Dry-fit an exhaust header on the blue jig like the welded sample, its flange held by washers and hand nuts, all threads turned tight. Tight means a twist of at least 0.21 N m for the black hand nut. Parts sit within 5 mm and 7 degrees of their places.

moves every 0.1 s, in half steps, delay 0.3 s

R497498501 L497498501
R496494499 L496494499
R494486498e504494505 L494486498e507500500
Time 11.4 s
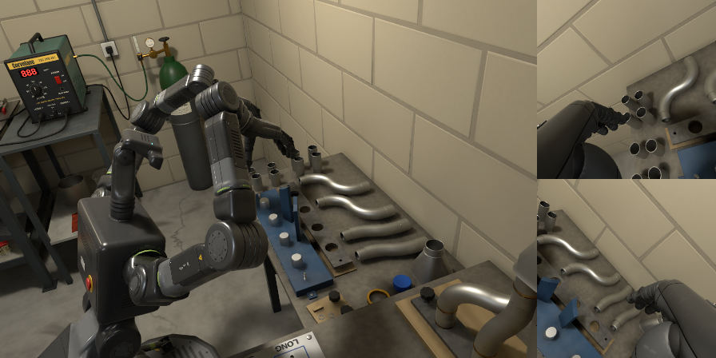C532 R485631471500600500584500555096t515488623i521606624m504606625r487607622l472604602e469634399 L464648560500600500416500446096t515512623i521394624m504394625r487393622l472396602e380635578

R492474497501500498500e505488506 L494474498501500498500e510496500
R492464497e502476504 L495464497e508486496
R492460497e499468502 L494458498e506476492
R494452498e496458502 L495450497e503468488
R497446498e493452503 L496446499501500498500e502462487
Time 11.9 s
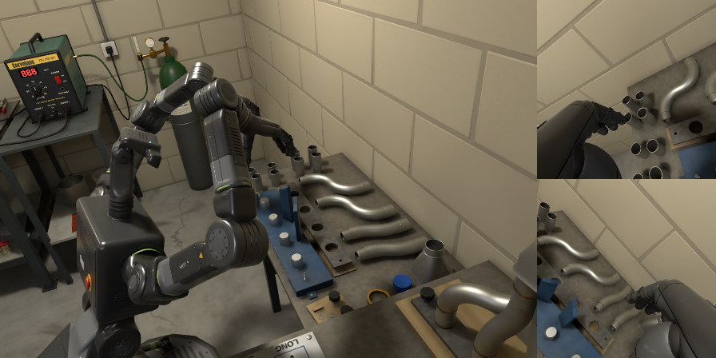C532 R484627471501600500584499555096t515488623i521606624m504606625r487607622l472604602e469631400 L463644559500600500416500446096t515512623i521394624m504394625r487393622l472396602e381633578

R497440501501500498500e491448506 L497440501e504460483
R499442502e489450505 L497442501e502460482
R499452502e492454502 L498452499e500462486
R498454499e491454499 L497456501e497460486
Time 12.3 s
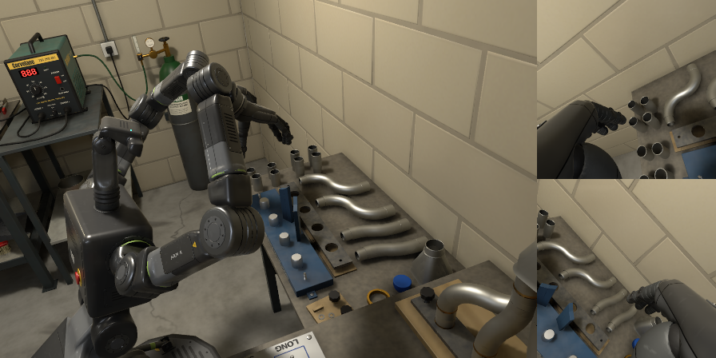C532 R483617470501600500584499554096t515488623i521606624m504606625r487607622l472604602e467622400 L463634559501600501416501446096t515512623i521394624m504394625r487393622l472396602e381626575

R497452501e489452498 L499452502e497458486
R497452501e488452499 L497452501e499458484
R497456501e490456500 L497456501e499462487
R499458502e492458502 L499458502e499464487
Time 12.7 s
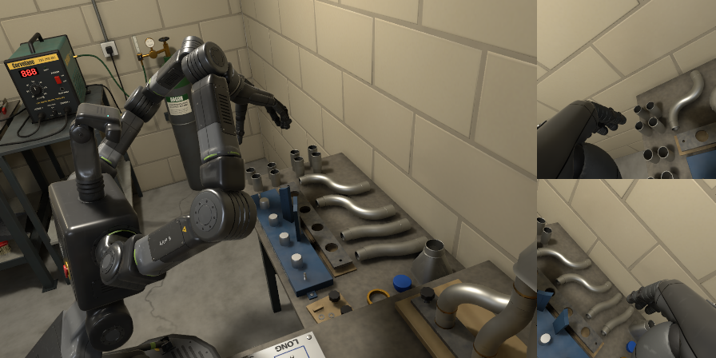C532 R484607470501600501584498555096t515488623i521606624m504606625r487607622l472604602e465612400 L463624559501600501416501446096t515512623i521394624m504394625r487393622l472396602e380617572

R499458502e492458502 L499458502e499464487
R497458501e492458502 L497458501e499464487
R497458501e492458502 L497458501e499464487
R497458501500500500500e492458502 L498458499e502464487
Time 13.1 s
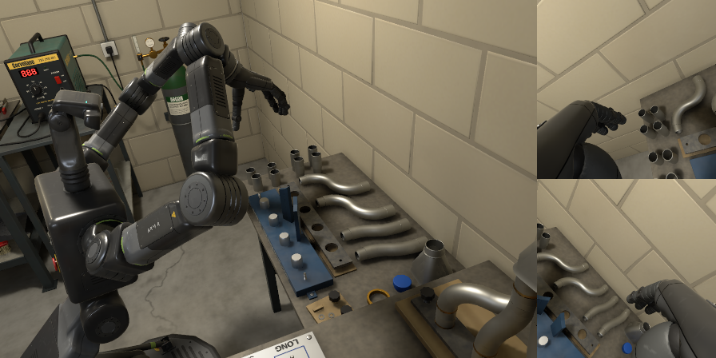C532 R484598470501600501584498555096t515488623i521606624m504606625r487607622l472604602e463603400 L463615559501600501416501446096t515512623i521394624m504394625r487393622l472396602e380609569

R497460501e493460500 L497462501e500466490
R497460501e494460501 L497462501e500464490
R499456502e493456503 L499458502e501462488
R499454502e493454503 L499454502499500502500e503460485
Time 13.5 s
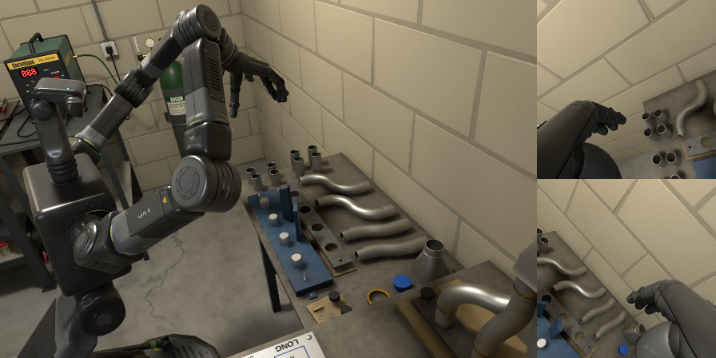C532 R484590470501600501584499555096t515488623i521606624m504606625r487607622l472604602e461595400 L463607559501600501416501446096t515512623i521394624m504394625r487393622l472396602e380602567

R499454502e493454503 L497454501e502460487
R499454502e493454503 L497454501e501460488
R499454502499500502500e493454503 L499456502e501462488
R499456502e495456504 L499456502e502462489
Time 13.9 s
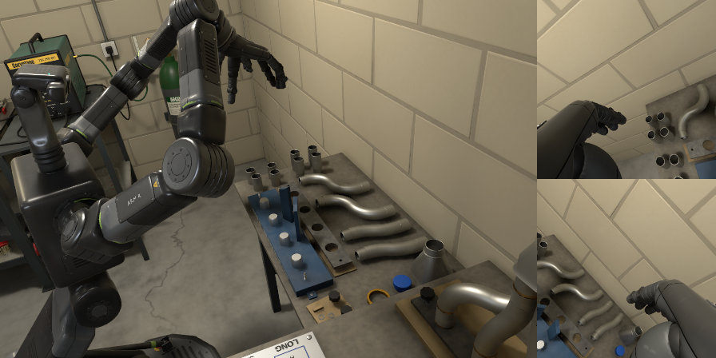C532 R484582471501600501584499555096t515488623i521606624m504606625r487607622l472604602e460586400 L463599559500600500416500446096t515512623i521394624m504394625r487393622l472396602e380594564

R497456501e496456502 L499456502e502462489
R497456501e496458502 L499456502e503462492
R497454501e496456502 L497454501e504462491
R499456502e498458503 L497458501e505466493
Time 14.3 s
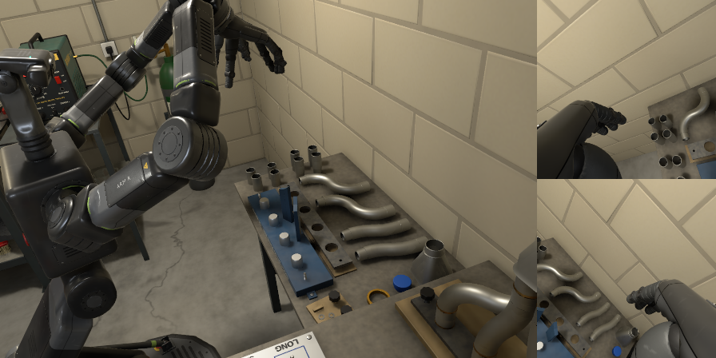C532 R484573471500600500584500555096t515488623i521606624m504606625r487607622l472604602e459577400 L463590559500600500416500446096t515512623i521394624m504394625r487393622l472396602e380586562

R499456502e498458503 L497458501e506466492
R499458502e501462503 L499460502e507468493
R497464501e502464501 L499466502e505472496
R497472501e504470498 L497472501e506480499
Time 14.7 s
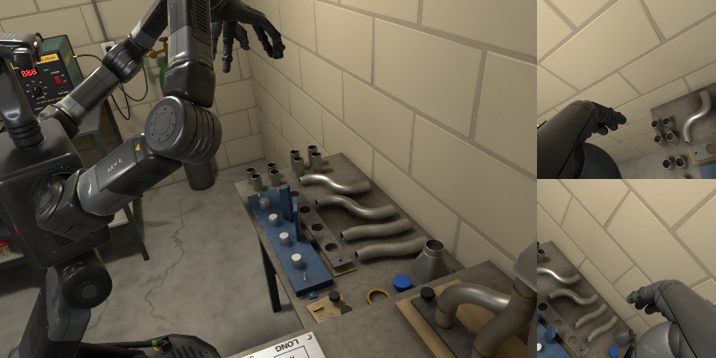C532 R485565471500600500584500555096t515488623i521606624m504606625r487607622l472604602e458569401 L464582559500600500416500446096t515512623i521394624m504394625r487393622l472396602e381579561

R497482501e503482499 L497482501e508492498
Le507500497
hold
hold
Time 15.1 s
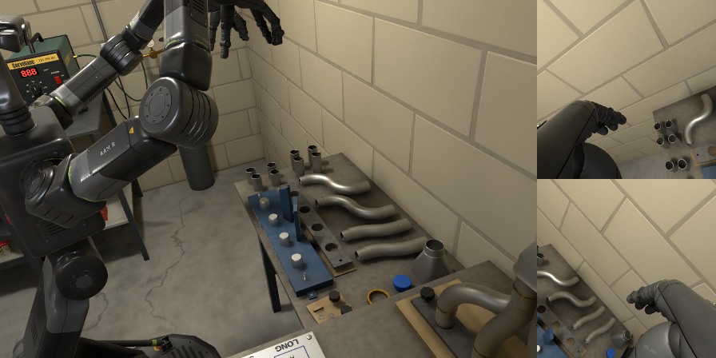C532 R485559471500600500584500555096t515488623i521606624m504606625r487607622l472604602e459563400 L464576560500600500416500446096t515512623i521394624m504394625r487393622l472396602e382575560

hold
hold
B506503494
B517508482
B530514468
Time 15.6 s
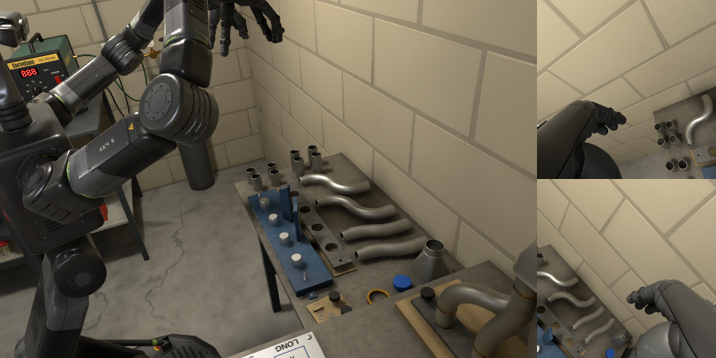C532 R485558471500600500584500555096t515488623i521606624m504606625r487607622l472604602e459563400 L464576560500600500416500446096t515512623i521394624m504394625r487393622l472396602e383575560

B540519457
L509506516 B547522451
B549523449
L498496499499500502500 B547522451
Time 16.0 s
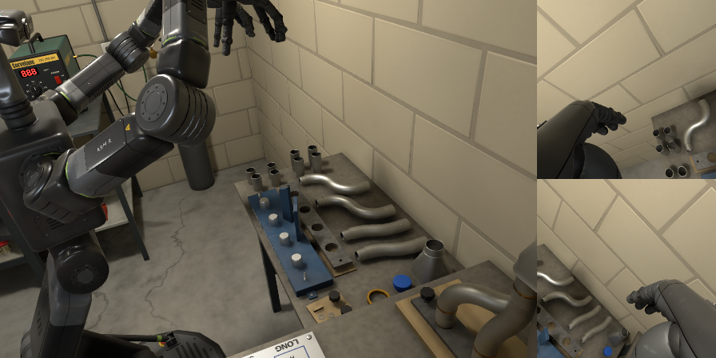C532 R489557469501600501587499549096t515488623i521606624m504606625r487607622l472604602e460563403 L475574559501600501413501452096t515512623i521394624m504394625r487393622l472396602e398575568

R494494491500500500500 B541519456
R489494488 B531514466
B518508479
hold
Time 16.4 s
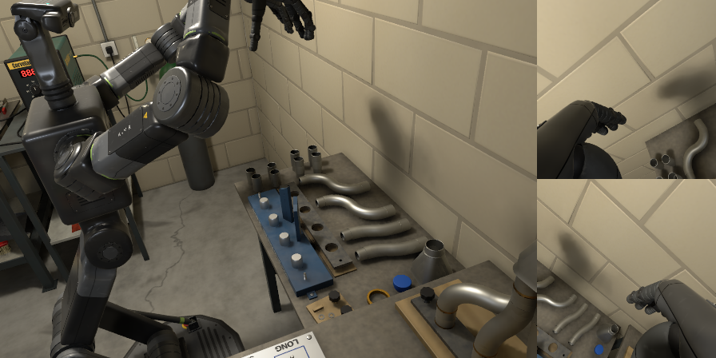C532 R505558471500600499594500535096t515488623i521606624m504606625r487607622l472604602e463563406 L503576562499600499406499465096t515512623i521394624m504394625r487393622l472396602e426575579

hold
hold
hold
hold
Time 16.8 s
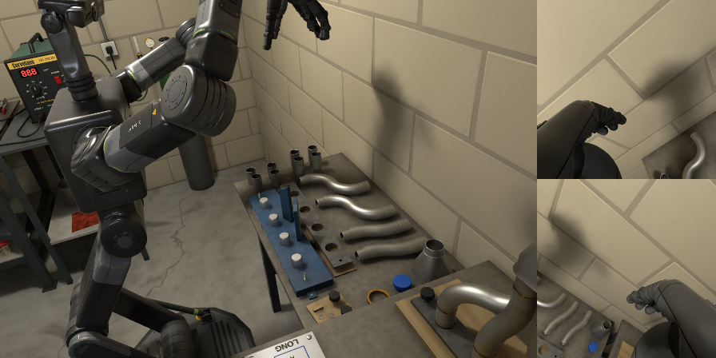C532 R508558468500600499595500530096t515488623i521606624m504606625r487607622l472604602e463562406 L512576559499600500405499470096t515512623i521394624m504394625r487393622l472396602e433575581

hold
hold
hold
hold
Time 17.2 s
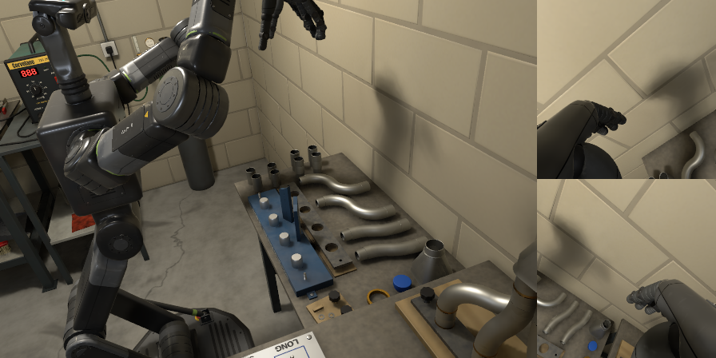C532 R508558467500600500595500530096t515488623i521606624m504606625r487607622l472604602e464563406 L511575558499600500405499470096t515512623i521394624m504394625r487393622l472396602e433575580

hold
hold
hold
R501502506502500501500
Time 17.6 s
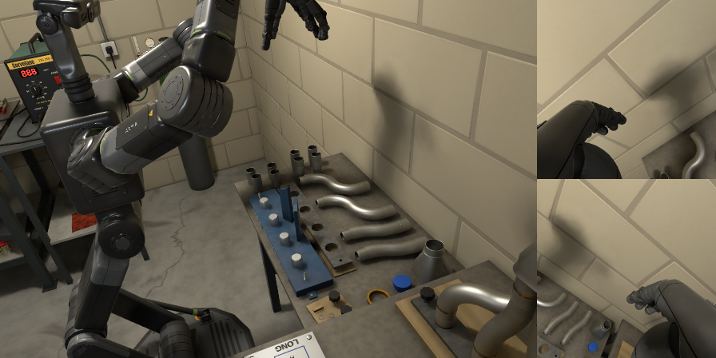C532 R508558467500600500595500530096t515488623i521606624m504606625r487607622l472604602e464563406 L511575558499600500405499470096t515512623i521394624m504394625r487393622l472396602e433575580

R499504512506500502500
R499510516512502503500
R499514523517504507500
R501520530522506510500
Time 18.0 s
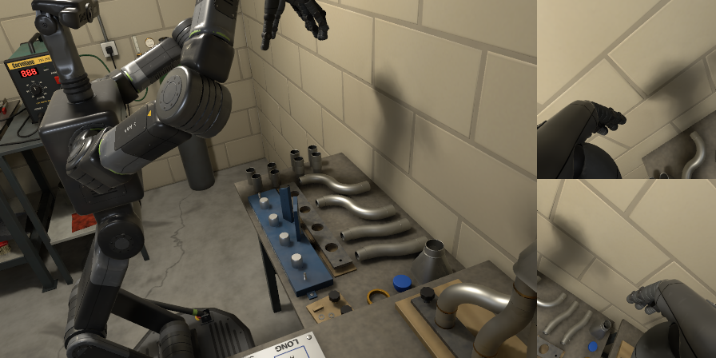C532 R508558468500600500595500530096t515488623i521606624m504606625r487607622l472604602e464563406 L511575558499600500405499470096t515512623i521394624m504394625r487393622l472396602e433575580

R502526540529506515500e509522494
R502530547534508518500e508526491
R498532552540510523500e511532491
R496532555546514529500e512540489
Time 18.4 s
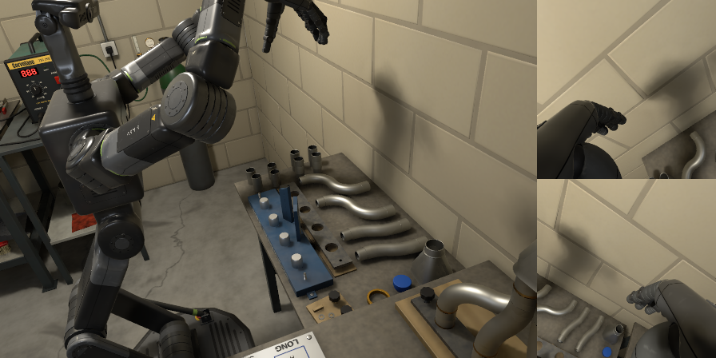C532 R509562473494599513596502528096t515488623i521606624m504606625r487607622l472604602e466567406 L511575558499600500405499470096t515512623i521394624m504394625r487393622l472396602e433575580

R494532559550516534500e510544485
R491530559552518541500
R489528558557522548500
R489524555560524558500
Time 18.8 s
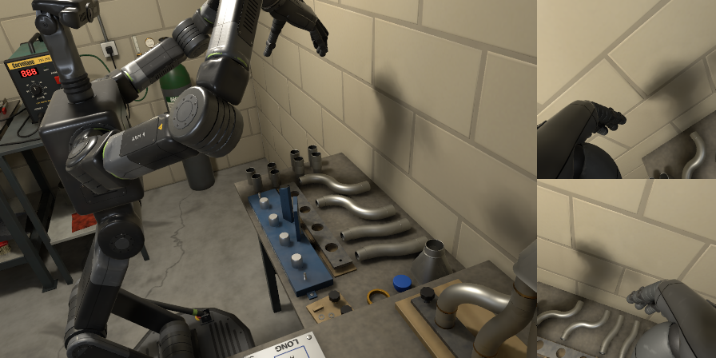C532 R508569485480589542597512522096t515488623i521606624m504606625r487607622l472604602e468574403 L511575558499600500405499470096t515512623i521394624m504394625r487393622l472396602e433575580

R487520551560526568500e505556482
R490514544560528575500e500554478
R492510536560530582500e497556476
R499508526561532592500
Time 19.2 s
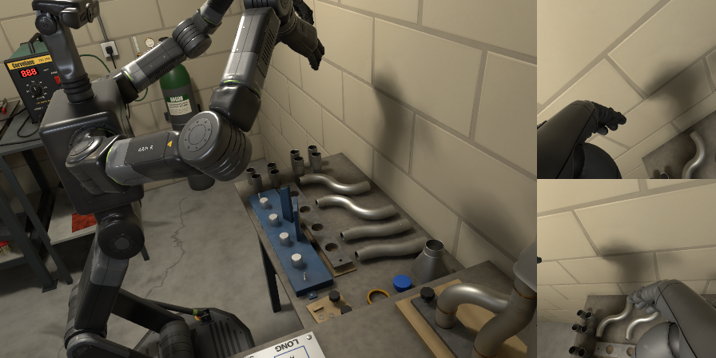C532 R506573498463555575591538517096t515488623i521606624m504606625r487607622l472604602e470585400 L511575558499600500405499470096t515512623i521394624m504394625r487393622l472396602e433575580

R508506517559532601500
R517508507558530607500
R524514497557528612500
R532520485556528616500
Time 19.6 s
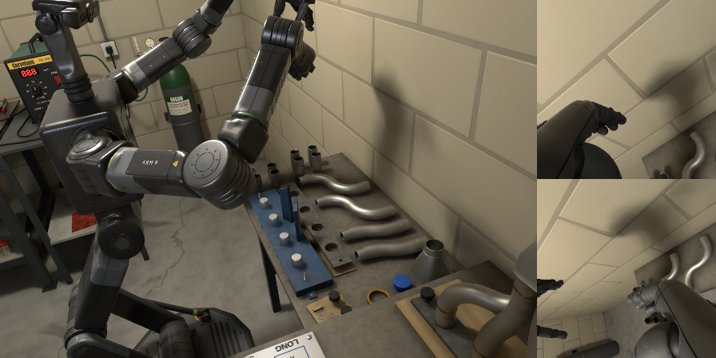C532 R506573505466496594560576525096t515488623i521606624m504606625r487607622l472604602e469597395 L511575558499600500405499470096t515512623i521394624m504394625r487393622l472396602e433575580

R539530475554526619500
R541540468555524622500e475552473
R543552462554524624500e472552474
R544564457554522624500
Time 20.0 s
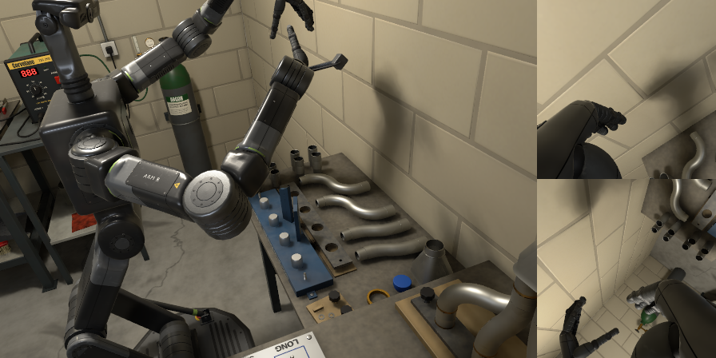C532 R513575503509448585500585552096t515488623i521606624m504606625r487607622l472604602e465607390 L511575558499600500405499470096t515512623i521394624m504394625r487393622l472396602e433575580

R540574455554522619500
R537586450555522618500
R528592449554524612500
R521596449555524608500
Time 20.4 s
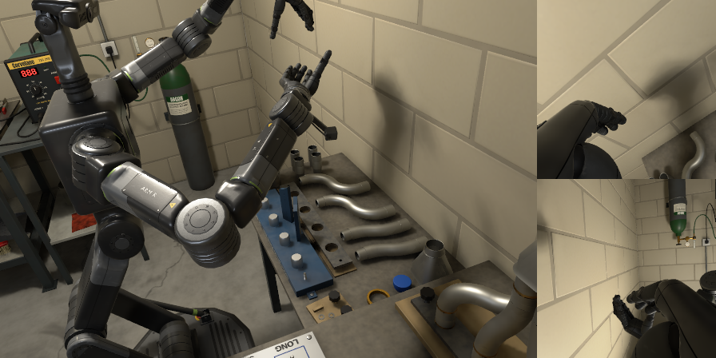C532 R525586494567455559455538581096t515488623i521606624m504606625r487607622l472604602e459616384 L511575558499600500405499470096t515512623i521394624m504394625r487393622l472396602e433575580

R513600449554526602500e469524479
R508600450553526597500
R499594451551528588500
R493594454547528583500
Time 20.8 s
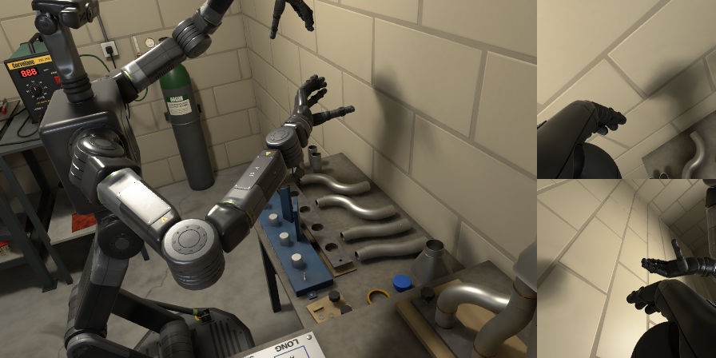C532 R532607483593502536466470589096t515488623i521606624m504606625r487607622l472604602e452622379 L511575558499600500405499470096t515512623i521394624m504394625r487393622l472396602e433575580

R486590457543530575500e473504479
R482584459539530568500e478498483
R480574462534530560500e480498484
R478568465530528552500e480500486
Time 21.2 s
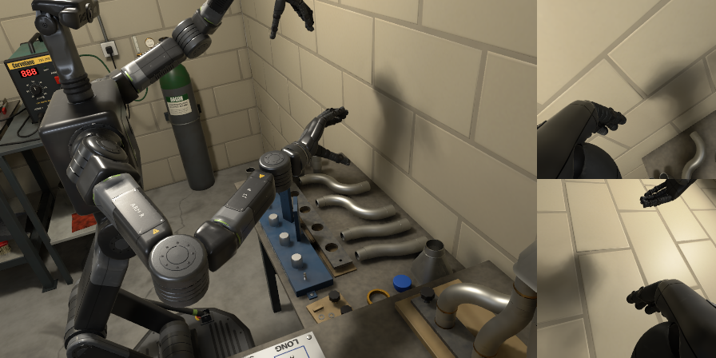C532 R532629472584547528513434574096t515488623i521606624m504606625r487607622l472604602e446624374 L511575558499600500405499470096t515512623i521394624m504394625r487393622l472396602e433575580

R477558470526526544500
R478550473523524537500
R481540478519520530500
R484530484513516523500
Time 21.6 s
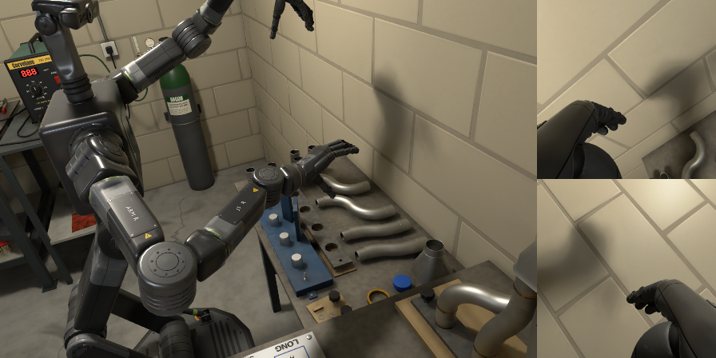C532 R527645465565571527553432551096t515488623i521606624m504606625r487607622l472604602e442624372 L511575558499600500405499470096t515512623i521394624m504394625r487393622l472396602e433575580

R488520489509512516500
R490510493503506509500
R494502498502502504500
hold
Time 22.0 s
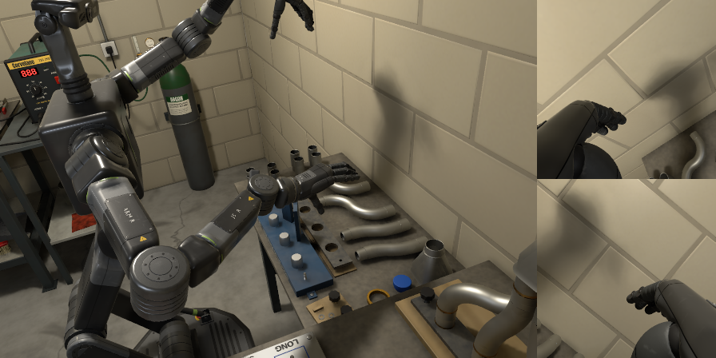C532 R524654460553580528572440535096t515488623i521606624m504606625r487607622l472604602e440625370 L511575558499600500405499470096t515512623i521394624m504394625r487393622l472396602e433575580

hold
hold
hold
hold
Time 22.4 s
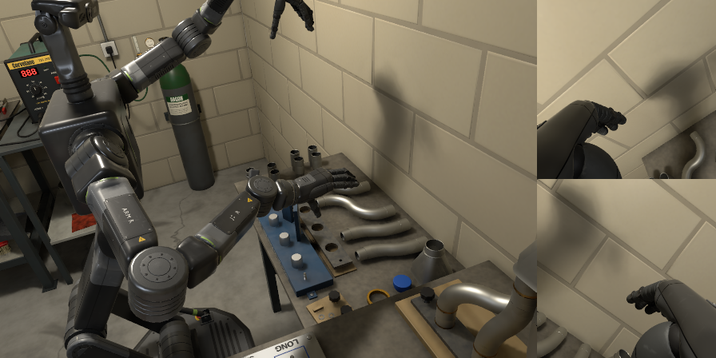C532 R523655460551581528574441533096t515488623i521606624m504606625r487607622l472604602e439625370 L511575558499600500405499470096t515512623i521394624m504394625r487393622l472396602e433575580

R496494502
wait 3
R484490509499500502500t500505501i500495501m500495500r500495500l500497502 L499496516t500495501i500505501m500505500r500505500l500503502
R469488517498500506500t500510501i500490501m500489500r500489500l500492504 L500498529498498499500t500490501i500510501m500511500r500511500l500508504
R460504531497502512500t500511501i500488501m500488500r500488500l500491504 L497524537t500489501i500512501m500512500r500512500l500509505
R460528541495502521500t500513500i500488500m500488500r500488500l501492504 L494556534499496497500t500487500i500512500m500512500r500512500l501508504
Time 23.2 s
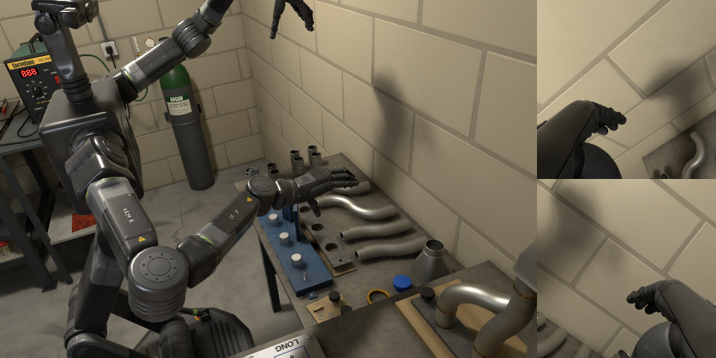C532 R523654460551581528574441533096t515488623i521606624m504606625r487607622l472604602e439624370 L511575558499600500405499470096t515512623i521394624m504394625r487393622l472396602e433575580

R472558548494502527500t500505501i500498500m500499500r500494500 L491586528t500495501i500502500m500501500r500506500
R484576548493504532500t501524500i500488501m500494500r500494500l500495502e539540546 L491600520499496497500t501476500i500512501m500506500r500506500l501506502
R497594544489504534500t500504500i500497500r500497500l500495502e543540554 L489610509498496499500t500496500i500503500l500502501
R507596539486506534500t500500499m500495500r500497500 L487612505498496499500t500500499r500503500l500502501
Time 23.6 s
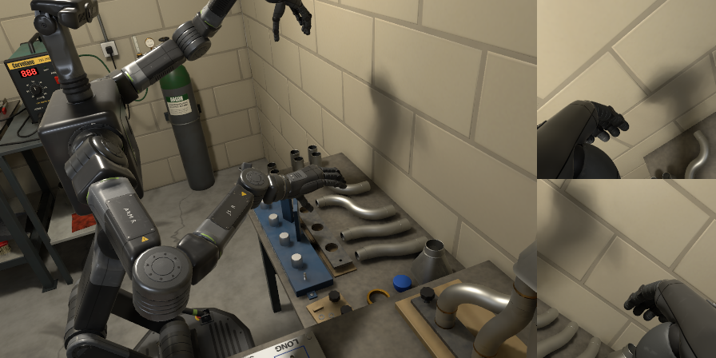C532 R516657466543586526580450533074t515502624i521591626m504592625r488592622l472595607e443628374 L511582565501600499405500468074t515498624i521409626m504408625r488408622l472405607e431583588

R517598536485506533500t500505499i500496499m500495500 L484612501498496499500t500495499i500504499m500505500
R522598532484506530500t500496500i500501500m500499500 L484612499t500504500i500499500m500501500e477568530
R525596527485506526500i500501500 L483612496500498500500i500499500e475564526
R526590522485506521500 L485612494e476562520
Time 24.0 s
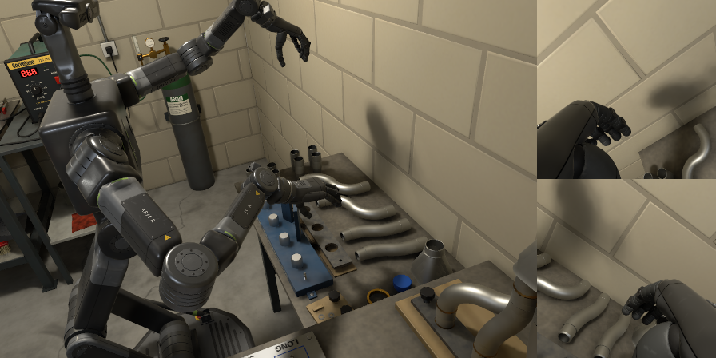C532 R515677474522596518590473533063t515509625i521587626m504588625r488588622l472590609e451637386 L509604566502600499406501466063t515491625i521413626m504412625r488412622l473410609e428599596

R524578519487504515500 L486612493
R520564514488504511500 L484612491
R516550509490502508500 L485612490
R511538505492502504500 L485612490
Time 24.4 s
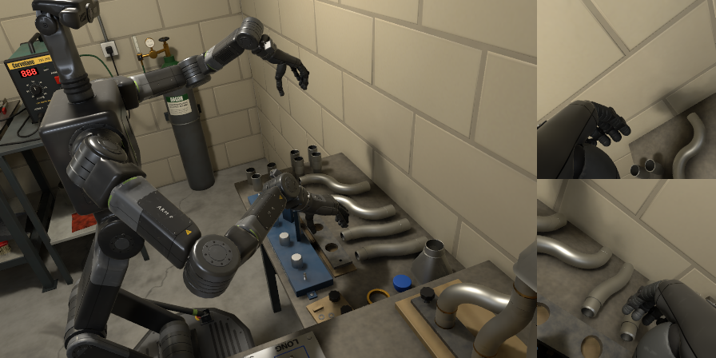C532 R520696479505600507595493532065t515507625i521587626m504587625r488588622l472589609e457643399 L507627566502600499407502464064t515493625i521413626m504413625r488412622l473410609e423612600

R505520503 L485612487
L485612487500502500500e476552500
R497498501500500500500 L485612487e477546499
L485612487502504501500
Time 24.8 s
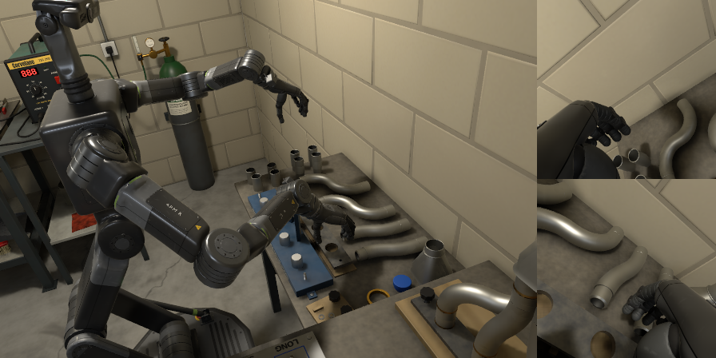C532 R523706480500600500595500530065t515507625i521587626m504587625r488588622l472589609e459646405 L504650564502600499407501464065t515493625i521413626m504413625r488412622l473410609e418625601

L486612485502504501500
L486612485502504501500
L487608487500504500500
L489600488500504500500e489538485
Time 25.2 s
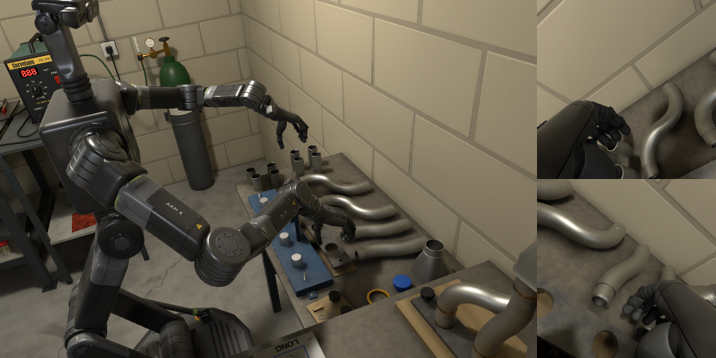C532 R523707480500600500595500530065t515507625i521587626m504587625r488588622l472589609e459646405 L502673561501600499406501466065t515493625i521413626m504413625r488412622l473410609e414634600

L491590489502504501500
L491576492
L493558495
L497542498500500500500
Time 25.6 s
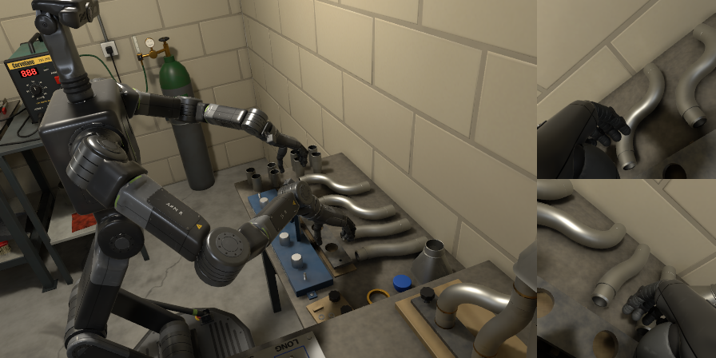C532 R523707480500600500595500530065t515507625i521587626m504587625r488588622l472589609e459646405 L500695558500600500405500469065t515493625i521413626m504413625r488412622l473410609e411643597

L498524499
R498498499
hold
hold
